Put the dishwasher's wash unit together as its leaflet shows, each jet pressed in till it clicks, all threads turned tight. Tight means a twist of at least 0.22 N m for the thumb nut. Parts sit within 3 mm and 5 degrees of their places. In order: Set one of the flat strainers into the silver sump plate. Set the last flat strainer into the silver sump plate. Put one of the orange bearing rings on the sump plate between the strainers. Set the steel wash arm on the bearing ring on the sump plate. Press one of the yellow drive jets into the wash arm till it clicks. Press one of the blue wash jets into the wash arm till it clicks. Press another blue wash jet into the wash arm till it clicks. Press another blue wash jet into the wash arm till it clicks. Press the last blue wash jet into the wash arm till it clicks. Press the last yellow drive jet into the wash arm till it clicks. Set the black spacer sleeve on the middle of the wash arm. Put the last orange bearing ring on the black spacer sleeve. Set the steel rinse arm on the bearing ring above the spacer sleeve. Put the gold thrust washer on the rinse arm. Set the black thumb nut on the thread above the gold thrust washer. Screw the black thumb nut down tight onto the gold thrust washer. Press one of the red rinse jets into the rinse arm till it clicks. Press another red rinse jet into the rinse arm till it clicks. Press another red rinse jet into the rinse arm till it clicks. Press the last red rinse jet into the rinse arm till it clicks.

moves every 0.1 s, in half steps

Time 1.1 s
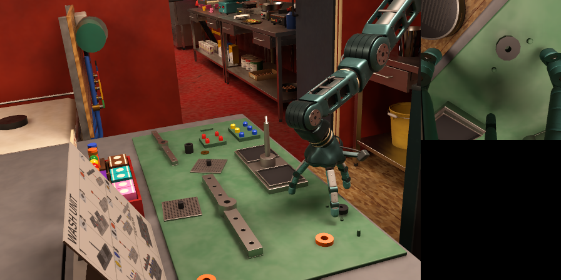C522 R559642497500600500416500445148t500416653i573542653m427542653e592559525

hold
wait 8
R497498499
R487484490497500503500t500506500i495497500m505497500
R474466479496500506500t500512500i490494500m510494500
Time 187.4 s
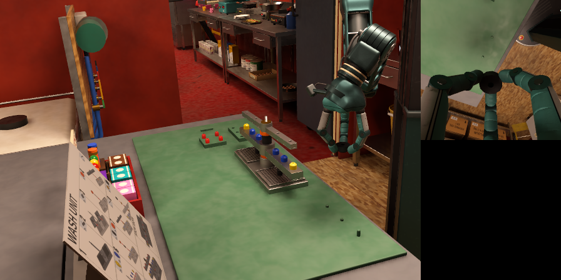C522 R567602486499600500598501521026t500479652i519511651m481511651e594582544

R500464500
hold
R500500500500500500500
Ri476485485m523486485
hold
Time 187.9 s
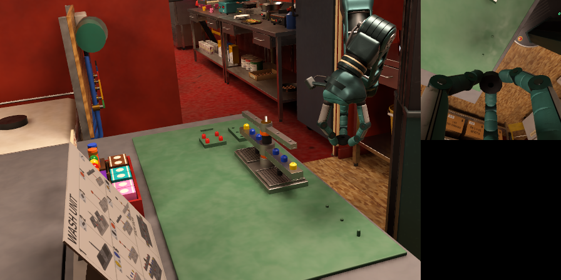C522 R567599486500600500597500523026t500479652i519511651m482511651e594581542

B498500495
Ri476485485m523486486 B494500487
B490500475
B486500465
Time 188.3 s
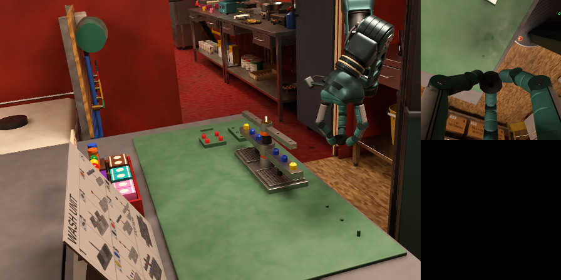C522 R566599487500600500598500520026t500479652i519511651m482511651e595581542

R503498501i476485485m523485486 B482501455
Ri476485485m523485486 B478501446
Ri476485485m523485486 B476501438
R500500500i476485485m523485486 B473502433
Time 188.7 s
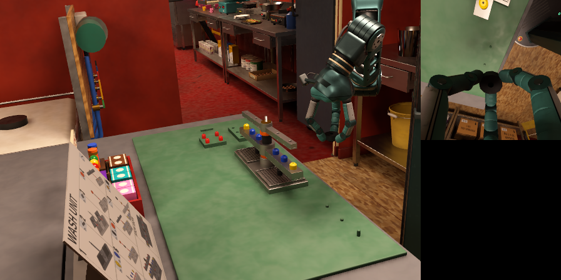C522 R562599493500600500600500506026t500479652i519511651m482511651e598581544

Ri477485485m523485486 B470502426
Ri477485485m523485486 B468502421
Rt500521489i477485485m523485486 B467503417
Ri477485485m523485486 B465503413
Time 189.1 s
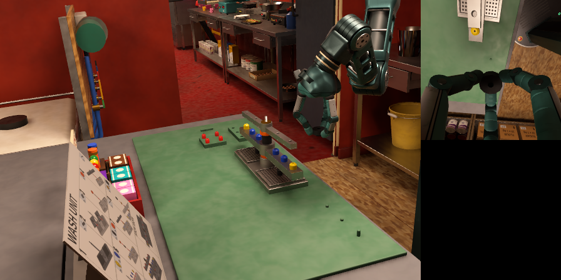C522 R557599504500600501599500484026t500479652i519511651m482511651e603581546

R500500500i477485485m523485486 B464503414
Ri477484485m523485486 B465503416
Ri477484485m523485486 B466503415
Ri477484485m523485486 B467503418
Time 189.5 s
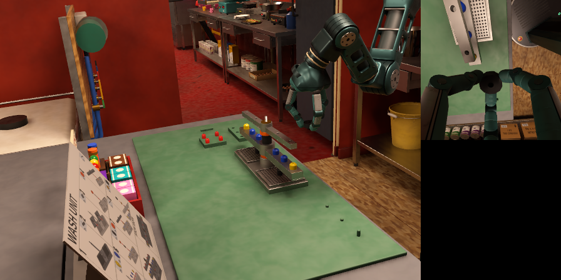C522 R554599517500600501592500460026t500479652i519511651m482511651e609581546

Ri477484485m523485486 B468503423
Ri477484485m523485486 B470503428
Ri477484485m522485486 B472502434
Ri477484485m522485486 B475502442
